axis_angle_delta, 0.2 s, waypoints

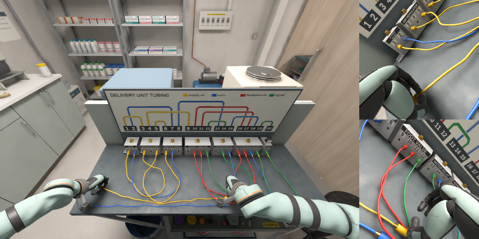R 327 -200 62, 0 0 -100, 99 -15 0, 6, tips 15 26 90, 15 53 91, 5 36 62. L 354 343 19, 0 -1 -100, -96 27 0, 0, tips 15 -31 90, 16 -45 91, 5 -37 55. Base. Head 0 38. Camera 92 0 643, 77 0 -64, 0 -100 0

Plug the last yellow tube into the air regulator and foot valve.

right position: 0.2 3.6 0.6; rotation: 0.00 0.02 1.00 3.0; gripper: 0.6; thumb: 0.0 0.0 0.0; index: 0.0 0.0 0.0; middle: 0.0 0.0 -0.1
left position: 0.1 3.3 1.7; rotation: 0.00 0.02 1.00 3.0; gripper: 0.0; thumb: 0.1 -0.5 -0.2; index: 0.1 0.5 -0.2; middle: 0.0 0.0 -0.2
head: 0.0 -0.1
